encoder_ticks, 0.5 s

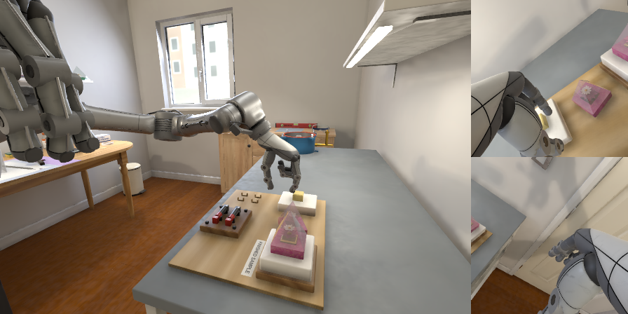R joints 96 39 -53 87 -114 98 -118, 645 -6 303, 0 0 -100, 100 0 0, 104, tips 9 -10 133, 25 112 135, 7 113 135, -11 113 131. L joints 47 64 -36 90 57 -69 34, 742 466 84, -2 0 -100, -100 -7 2, 25, tips 14 -22 135, 16 -80 136, 7 -47 79, -11 -44 71. Torso joints 670. Camera 878 -102 328, -41 87 -27, 91 42 -3
3136,2494,1447,3035,747,3163,702,104,9,-10,133,25,112,135,7,113,135,-11,113,131,2580,2780,1643,3070,2693,1262,2434,25,14,-22,135,16,-80,136,7,-47,79,-11,-44,71,670

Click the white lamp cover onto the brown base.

3136,2495,1447,3036,747,3164,702,104,9,-10,133,25,112,135,7,113,135,-11,113,131,2637,2744,1634,2899,2730,1310,2305,26,14,-22,135,16,-79,136,6,-47,80,-11,-44,72,670
